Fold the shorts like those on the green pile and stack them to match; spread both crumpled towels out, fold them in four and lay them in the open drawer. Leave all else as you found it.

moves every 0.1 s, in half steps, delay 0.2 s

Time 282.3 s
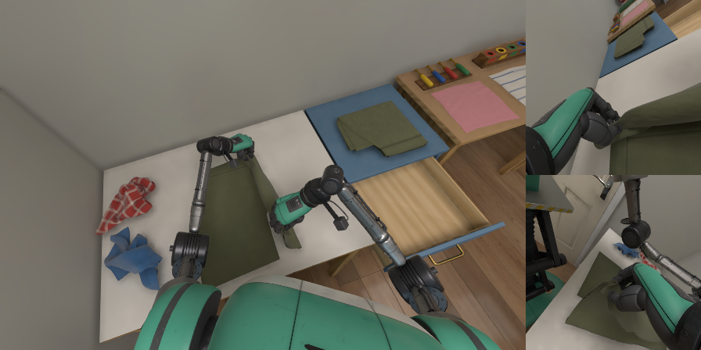C559 R501679314492600497405491470000t517550621i520568624m504561625r487561621l473563609e579676276 L467702394510599509426514434000t516467623i521453625m504454625r488453622l473451609e433671294

R503498499 B484532500
B488525501
B492517501
B496509500
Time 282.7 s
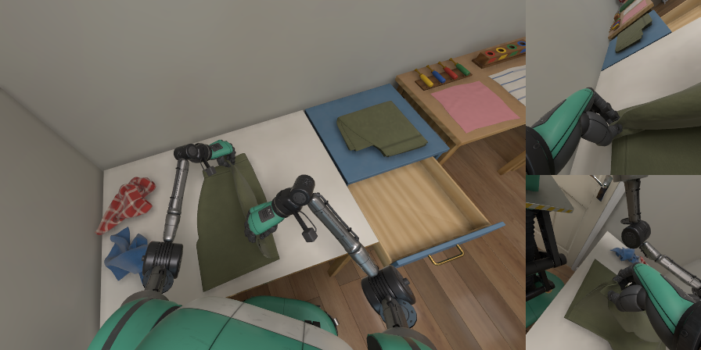C559 R484679307492600497405491470000t517550621i520568624m504561625r487561621l473563609e562676270 L450702388511599509426514434000t516467623i521453625m504454625r488453622l473451609e417671288

hold
hold
hold
hold
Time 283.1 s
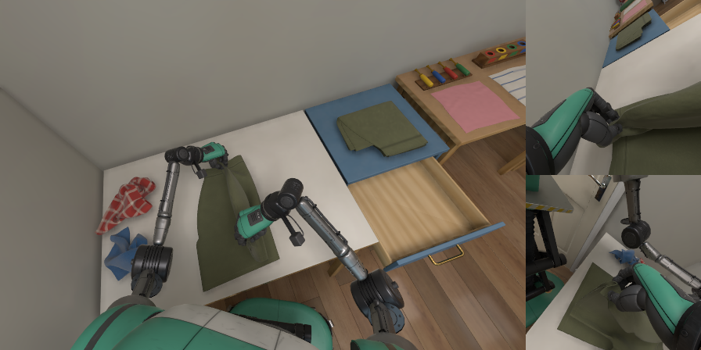C559 R479679306492600497405491470000t517550621i520568624m504561625r487561621l473563609e557676269 L444703387511599509426514434000t516467623i521453625m504454625r488453622l473451609e411671286

hold
hold
hold
hold
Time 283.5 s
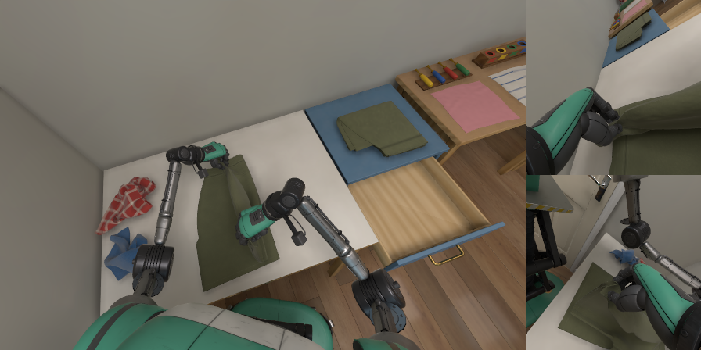C559 R479679306492600497405491470000t517550621i520568624m504561625r487561621l473563609e557676269 L445703387510599509426514434000t516467623i521453625m504454625r488453622l473451609e412671286

hold
hold
hold
hold
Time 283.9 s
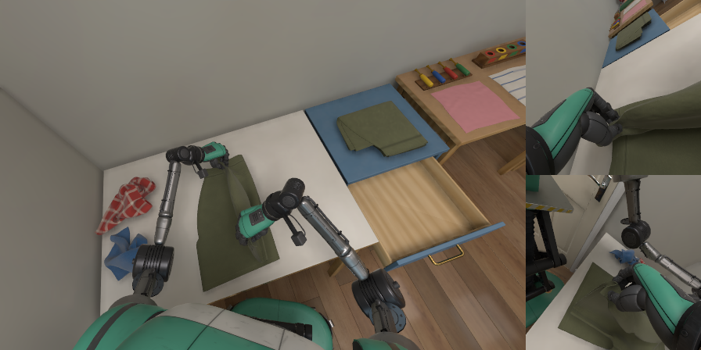C559 R479679306492600497405491470000t517550621i520568624m504561625r487561621l473563609e557676269 L445703387510599509426514434000t516467623i521453625m504454625r488453622l473451609e412671286

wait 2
R515516503501498496500 L503510499502502497500
R530532505504498491500 L507520500506504494500
R536540507505498489500 L509526501507504493500
R532538506505496489500 L507526500507504493500
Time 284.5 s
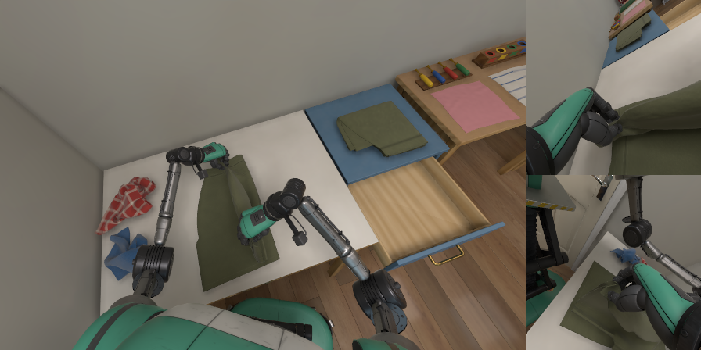C559 R481681306494600498405493469000t517550621i520568624m504561625r487561621l473563609e557676268 L445704387512599510426516435000t516467623i521453625m504454625r488453622l473451609e412671286

R505532496503496488500 L499522497507506493500
R474524485503498488500 L491516496508506491500
R457520481506498487500 L487514494508508491500
R455518480506498487500 L487514494508508491500
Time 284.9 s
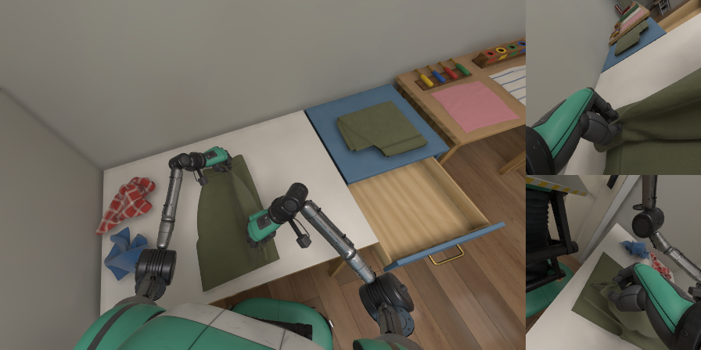C559 R485689307502600500406502467000t517550621i520568624m504561625r487561621l473563609e561676267 L447709387518597515425523439000t516467623i521453625m504454625r488453622l473451609e413673284

R457518481505498489500e480494516 L487514494507508490500
R460520481504498491500e489484521 L487512494507508490500
R463522483504500491500e492480523 L489510495507506493500
R465524484504500491500e491482521 L489508495507506493500
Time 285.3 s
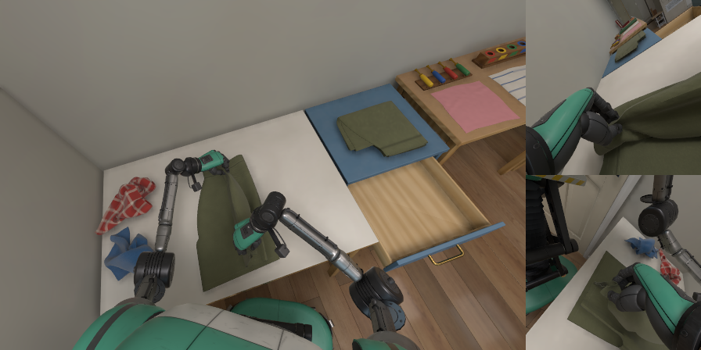C559 R476693303511599504407512466000t517550621i520567624m504561625r487561621l473563609e556675269 L444712386526595518423532445000t516467623i521453625m504454625r488453622l473451609e412674283

R468526484503498492500e484490513 L490508493504506493500
R467524485503498492500 L490508493503506495500
R467524485504498493500 L491508496503506495500
R467526485504500493500 L489508495504506493500
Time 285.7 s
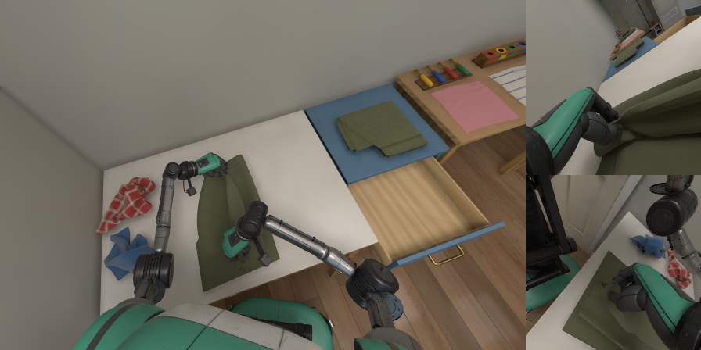C559 R469699300519598506408520465000t517550621i520568624m504561625r487561621l473563609e553672274 L442714385532592521423538449000t516467623i521453625m504454625r488453622l473451609e411675282

R468526484503500492500 L489506495504506493500
R468526484504498491500 L490508493503506495500
R465530484505498492500 L489506495503504495500
R463534483505498492500 L489508495503504495500
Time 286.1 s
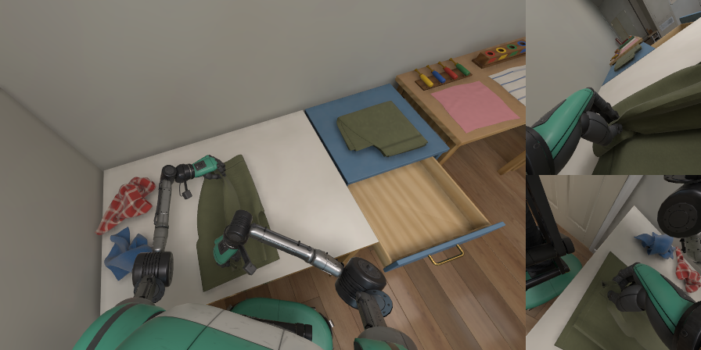C559 R462705297525597509410526465000t517550621i520568624m504561625r487561621l473563609e546672275 L440716384537590522422543454000t516467623i521453625m504454625r488453622l473451609e411674283

R462536482503498492500 L489508495503504495500
R462538482503498492500e465494506 L487508494503502495500
R462538482504498493500e467484514 L487508494503502495500
R465536484504498493500e468480515 L490508493503504495500
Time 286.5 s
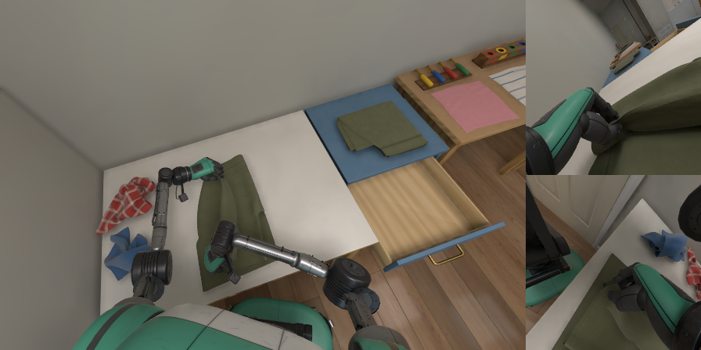C559 R454712294531594512412533465000t517550621i520568624m504561625r487561621l473563609e538673275 L438717383541588523423547457000t516467623i521453625m504454625r488453622l473451609e410673283

R479522489e480488508 L495502497
L498500499501500498500
R501498498500500500500
R501498498
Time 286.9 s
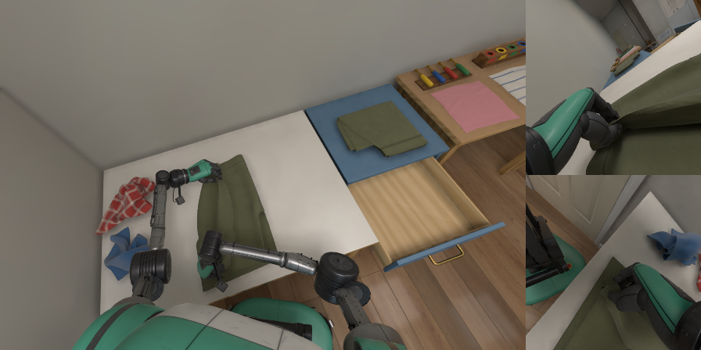C559 R448718291535593514414538465000t517550621i520568624m504561625r487561621l473563609e532669277 L436719382544587524424550459000t516467623i521453625m504454625r488453622l473451609e410673284

hold
hold
hold
hold
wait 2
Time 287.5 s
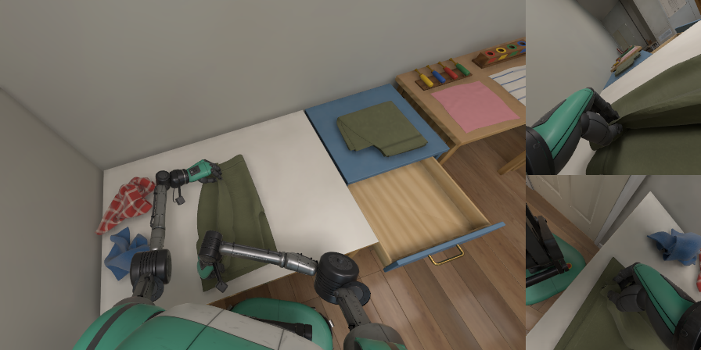C559 R448718291535593515414538465000t517550621i520568624m504561625r487561621l473563609e532669277 L436719382544586524424550459000t516467623i521453625m504454625r488453622l473451609e410673283

R501500498m500489495 Lt504462482i497522488m501510494l499500500
R502500497t501513492i500491498m500498498r500507501l499506501e504490508 L500498500t502474490i499508496m500498499r499490502l497491503
R503498495t498481503i501507501m500514501r500516501l499516502e506486513 Lt499503500i501479503m499476502r499475502l496474503
R503498495t498458503i501519501m500521501r500521501l499522501e507486512 L500496500t499526501i500464501m500463502r499467500l501470501
R503498495t498454503i501522501m500520501l500518499e505488511 Lt499533501i499463499m500464499r500470498l501474498
R502498497t499470500i500514500m500515499r500513499l502509498e505488511 L498498499t499525501m501480498r501483498l501485497
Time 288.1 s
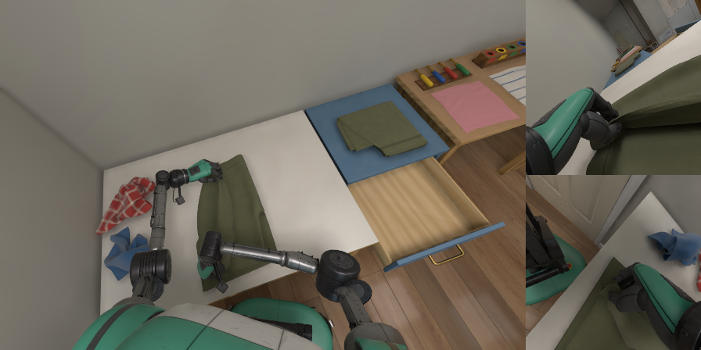C559 R449718291535593515414538465002t517549621i520568625m504564625r487568622l472570611e533668279 L436718382544586524424550459002t516464623i522448626m504446626r487442624l469440612e410673283

R502500497t500489500i500504500l501505498e505488511 L498498499t500509499i500491498m500493498r501492499l502490497
R504500498t500498500m500504500e505488511 Li500499500r501497499
R502498497l500503499 Ll502498500
R502496497 L500498500
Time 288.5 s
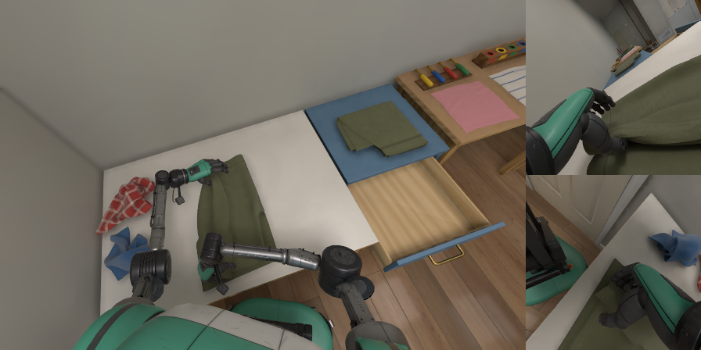C559 R449718290535593515414538465067t515505624i521589626m504587625r487587622l473588610e534665281 L436718382544586524424550459068t515495624i521412625m504412625r487413622l471413610e410673283

R499494497 L498492499l500500501
R498490499 L498488499l500499500
R498488499 L497488498
R498488499 L497488498
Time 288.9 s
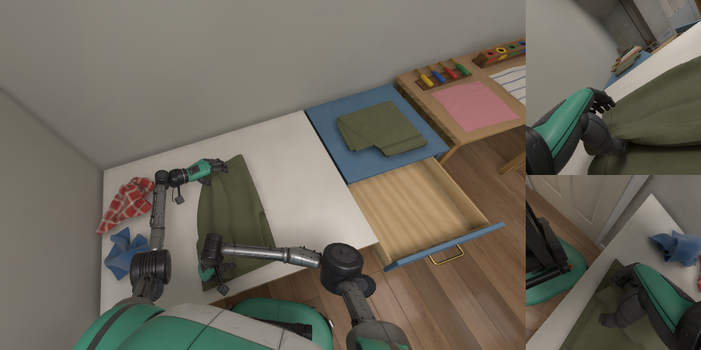C559 R449717289535593514414538465068t515505624i521588626m504588625r487589622l472591608e534664282 L436717382544586524424550459067t515495624i521412625m504412625r488411621l473410609e409673283

R498490499 L497488498
R498490499 L497488498
R498490499 L497488498
R498486499 L497486498497500501500
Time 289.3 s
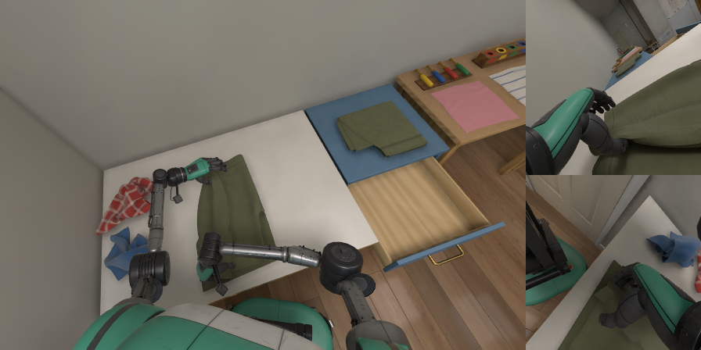C559 R449715289535593515414538465068t515505624i521588626m504588625r487589622l472591608e534664282 L435715381544586524424550459067t515495624i521412625m504412625r488411621l473410609e409674282

R497478501498504503500e505484511 L493476496498496503500
R496468502498510506500e511472519 L488466492496492507500
R498462503497512508500e513474516 L486464488495488508500
R496460502497510508500e513476516 L486462488495488508500
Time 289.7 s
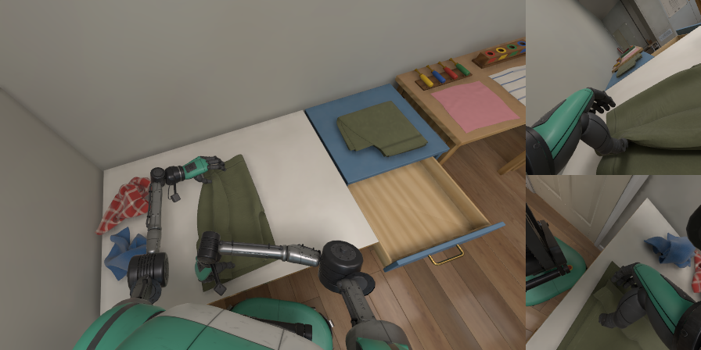C559 R448712289534593514414537466068t515505624i521588626m504588625r487589622l472591608e534662283 L434711381543587524424549458067t515495624i521412625m504412625r488411621l473410609e407674281

R496460502497510508500e513472516 L485460490496488507500
R498464503497510508500e513478513 L485464490494488506500
R498462503497510508500 L485462490496488507500
R498464503496510507500 L487466491495490508500
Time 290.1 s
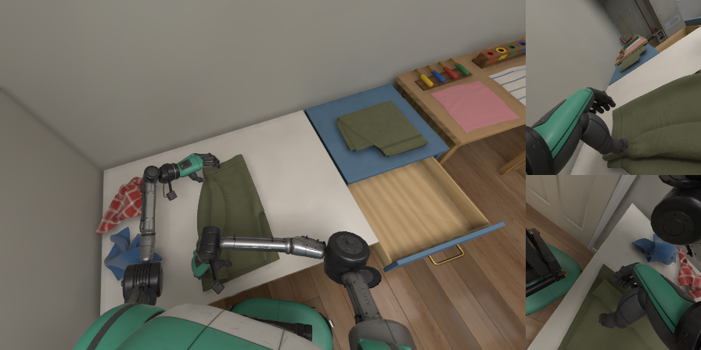C559 R447704289529595510409531472068t515505624i521588626m504588625r487589622l472591608e537656287 L430704379536590524425543449067t515495624i521412625m504412625r488411621l473410609e404677276

R499476502 L492476495
hold
R500500500500502500500
hold
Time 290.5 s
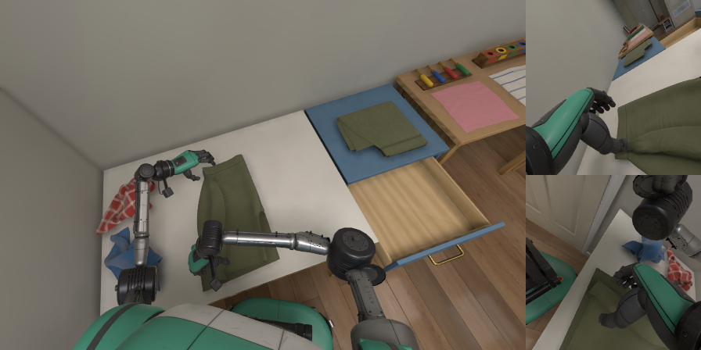C559 R447697290525597506406526477068t515505624i521588626m504588625r487589622l472591608e539654288 L427697377529593523427538443067t515495624i521412625m504412625r488411621l473410609e400677273

hold
R518498517502508504500 L505504496495500508500t500502500i500498500m500498500r500498500l500498499
R536496533502518508500 L507508493487500516500t500507500i500492500m500493500r500493500l499494497
R544496539501524510500 L509508494485500519500t500513500i500487500m500487500r500489500l499490496
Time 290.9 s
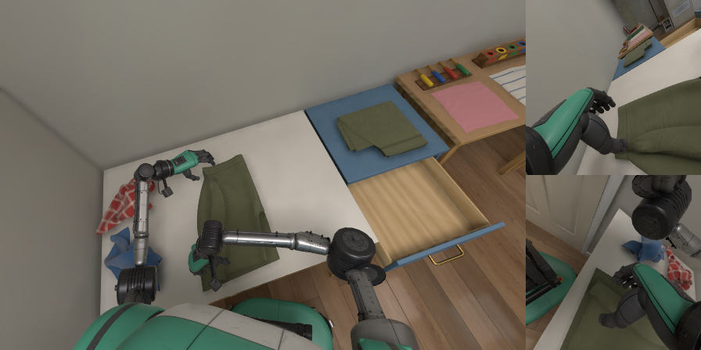C559 R447697290525597506406526478068t515505624i521588626m504588625r487589622l472591608e539654288 L427697377530593523427538443067t515495624i521412625m504412625r488411621l473410609e400677273

R546496540499524509500 L509508494485502519500m500490500r500490500l500493497
R543496540500524507500 L509508494486502517500t500506500r500494500
R541498539502522508500 L507510493486502517500l500498499
R542498537502522508500 L509508494486500517500
